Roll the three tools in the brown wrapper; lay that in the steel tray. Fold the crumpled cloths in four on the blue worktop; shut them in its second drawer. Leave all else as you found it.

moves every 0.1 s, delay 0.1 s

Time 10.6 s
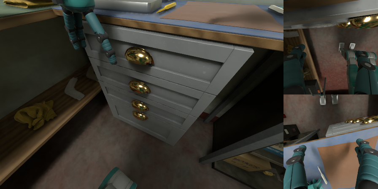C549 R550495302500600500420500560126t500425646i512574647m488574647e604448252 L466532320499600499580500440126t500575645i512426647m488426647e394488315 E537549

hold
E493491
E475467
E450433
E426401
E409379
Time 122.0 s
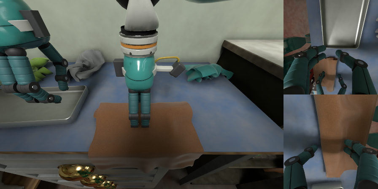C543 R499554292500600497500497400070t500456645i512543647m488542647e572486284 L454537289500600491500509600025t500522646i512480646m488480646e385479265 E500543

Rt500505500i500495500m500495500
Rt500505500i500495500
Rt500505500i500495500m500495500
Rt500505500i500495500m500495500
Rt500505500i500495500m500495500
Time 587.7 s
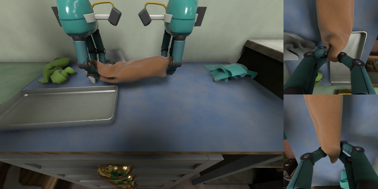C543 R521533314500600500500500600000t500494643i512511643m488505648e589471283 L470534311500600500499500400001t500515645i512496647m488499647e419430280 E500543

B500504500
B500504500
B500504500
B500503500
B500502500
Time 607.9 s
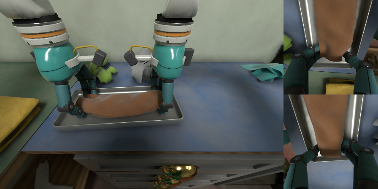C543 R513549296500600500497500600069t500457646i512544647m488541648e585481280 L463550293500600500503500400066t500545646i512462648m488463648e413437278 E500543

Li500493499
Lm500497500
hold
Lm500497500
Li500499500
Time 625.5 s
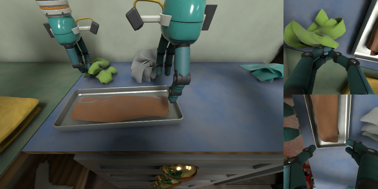C543 R516533296500600500497500600079t500451646i512548647m488547647e589472281 L452543325500600505520505402000t500502642i512494645m488499645e410440278 E500543

L503486502500501500500
L504484503
L504485503500501500500
L503485503500501501500
L503484503500501501500
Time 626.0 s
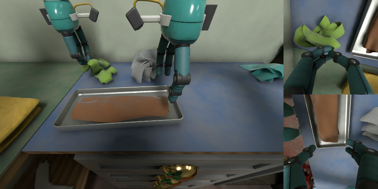C543 R516533296500600500497500600079t500451646i512548647m488547647e589472281 L453535327500600505518505402000t500502642i512494645m488499645e411436277 E500543

L504484503500501500500
L503484503500501500500i500511495e502492498
L503485502500502500500t500489494m500511495e502491497
L503484502501502500500e502491497
L503484502501502500500
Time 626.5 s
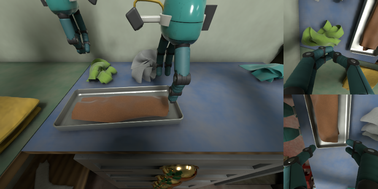C543 R516533296500600500497500600079t500451646i512548647m488547647e589472281 L455527328500600506516505401000t500501642i512498644m488499645e411433276 E500543

L503484501
L503485502500502500500t500488493
L501490501t500489494
Lt500495497i500503499m500506497
L500500500t500502501i500498501m500501500
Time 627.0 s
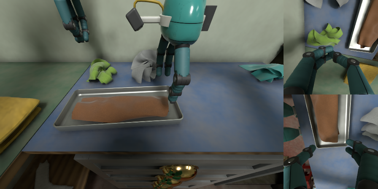C543 R516533296500600500497500600079t500451646i512548647m488547647e589473281 L456520329500600506513506401000t500501642i512498644m488499645e411430274 E500543

L500500500t500504502i500496502m500498501
L500501500500502500500t500506502i500494502m500496501
L499503499500506500500t500512502i500488502m500488501
L498506499499511501500t500517501i500484501m500482501
L498508499499516501500t500515501i500486501m500484501
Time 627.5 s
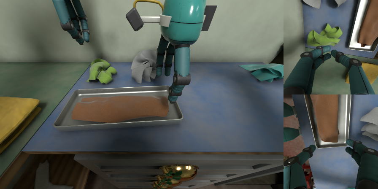C543 R516533296500600500497500600079t500451646i512548647m488547647e589472281 L456521329500600506504506400010t500514645i512486647m488488647e410431275 E500543

L498509499499518501500t500509500
L498509499499519501500i500497500m500496500
L498509499499519501500t500501500
L497509499500518500500e498505501
L497510498499518500500t500499500
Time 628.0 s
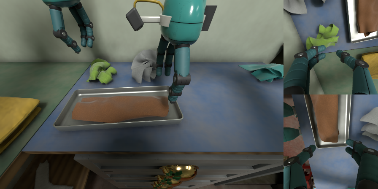C543 R516533296500600500497500600079t500451646i512548647m488547647e589472281 L455526328501600504470504405028t500523645i512479647m488479647e409435276 E500543

L498509498499519501500
L498509499499519501500
L498509499499518501500
L498509499500518501500
L498509498500519501500
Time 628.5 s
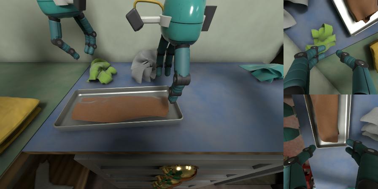C543 R516533296500600500497500600079t500451646i512548647m488547647e589473281 L454531327501600502439502421027t500522645i512479647m488478647e408439276 E500543

L498509498499519501500
L497509499499518501500e500505502
L498510499499518501500e500505502
L498509499499519501500e500506501
L498510498499519500500e499507501
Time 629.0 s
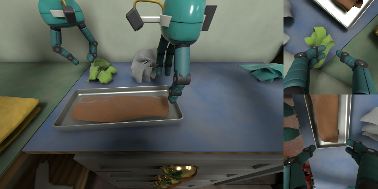C543 R516533296500600500497500600079t500451646i512548647m488547647e589473281 L453535327500600500417500444027t500522645i512479647m488478647e407442277 E500543

L498510498500518500500
L498513497500518500500
L498510499500519500500
L498512498500519501500
L498512498500518501500
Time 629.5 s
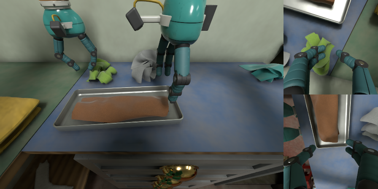C543 R516533296500600500497500600079t500451646i512548647m488547647e589472281 L451541326500600500403500476027t500522645i512479647m488478647e406446278 E500543

L499510499500515500500
L499507499500511500500
L499504499500506500500
hold
L500500500
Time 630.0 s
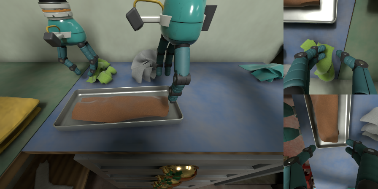C543 R516533296500600500497500600079t500451646i512548647m488547647e589472281 L451545325500600500400500497027t500522645i512479647m488479647e405450278 E500543

hold
Lt500502501i500498500m500499500
L501500501500500499500t500505501i500495500m500495500
L501501503t500504500
L501502504500500497500
L503503505500500496500
L502504505501500497500t500501500
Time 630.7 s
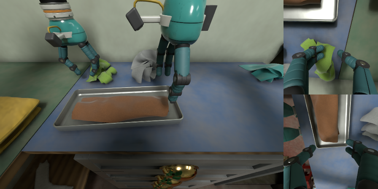C543 R516533296500600500497500600079t500451646i512548647m488547647e589472281 L451546326503600500400503497035t500526646i512474647m488474647e405451278 E500543

L502506504
L501508503500500499500e504503502
L501509502
L500509502
L500510500
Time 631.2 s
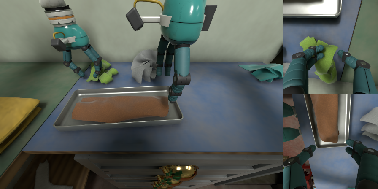C543 R516533296500600500497500600079t500451646i512548647m488547647e589472281 L452549328506600500400506497036t500527646i512474647m488474647e406453279 E500543

L500508500
L500505501
L500504500
hold
L499502500
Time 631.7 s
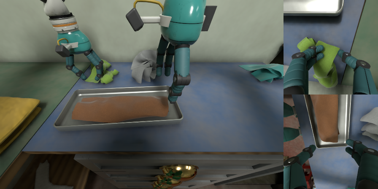C543 R516533296500600500497500600079t500451646i512548647m488547647e589473281 L453552328506600500400506497036t500527646i512474647m488475646e407456279 E500543

Lm500499500
Lt500498500i500502500m500501500
Lt500495500i500506500m500504500
Lt500495500
Lt500495500i500506500m500504501
Lt500495500i500506500m500504501
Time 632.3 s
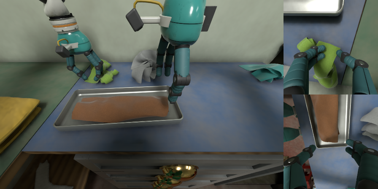C543 R516533296500600500497500600079t500451646i512548647m488547647e589473281 L452552328506600500400506497027t500523646i512479647m488477646e407456279 E500543

Lt500495500i500506500
Lt500495500i500506500m500505500
Lt500495500i500506500m500505500
Lt500495500i500506500m500505500
Lt500495500i500506500m500505500
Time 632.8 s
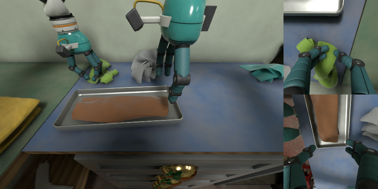C543 R516533296500600500497500600079t500451646i512548647m488547647e589473281 L452552328506600500400506497012t500515646i512488647m488483647e407456279 E500543

Lt500495500i500506500m500505500
Lt500495500i500506500m500505500
Lt500495500i500506500m500505500
Lt500494500i500507499m500505500
Lt500494500m500506500
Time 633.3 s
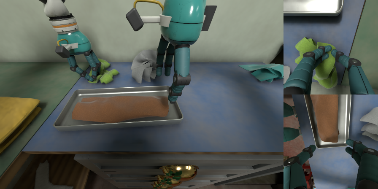C543 R516533296500600500497500600079t500451646i512548647m488547647e589473281 L452553328506600500400506497001t500509646i512494648m488489647e407456279 E500543

Lt500498499m500506500
Li500504498m500506499
Lm500507499
hold
Lt500496498i500504498m500502499
Lt500488495i500509496m500507496
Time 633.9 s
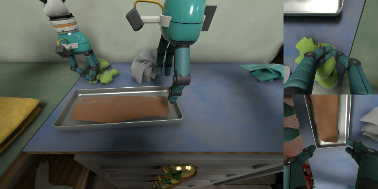C543 R516533296500600500497500600079t500451646i512548647m488547647e589473281 L452552328506600500400506497000t500510647i512496647m488495647e407456279 E500543

Lt500481491i500515493m500512494
Lt500479489i500517492m500514493
hold
Lm500512494
L501500500
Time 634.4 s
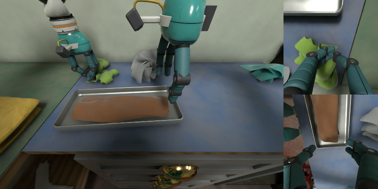C543 R516533296500600500497500600079t500451646i512548647m488547647e589472281 L452553328506600500400506497000t500501643i512503645m488499645e407456279 E500543

hold
Lt500486492
hold
L500501500
hold
hold
